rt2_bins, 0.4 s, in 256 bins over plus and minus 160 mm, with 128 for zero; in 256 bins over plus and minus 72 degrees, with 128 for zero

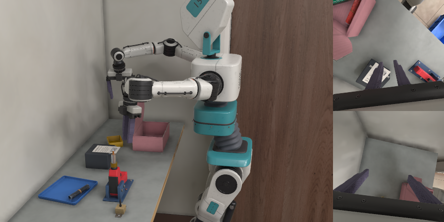R 593 -213 210, 0 -27 -96, -99 -14 4, 128. L 416 217 131, 9 8 -99, -77 64 -2, 34. Base. Camera -150 1700 757, 24 -92 -30, -97 -25 0

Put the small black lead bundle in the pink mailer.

0 128 128 128 128 128 128 0 156 218 127 127 130 149 188 128 128 128
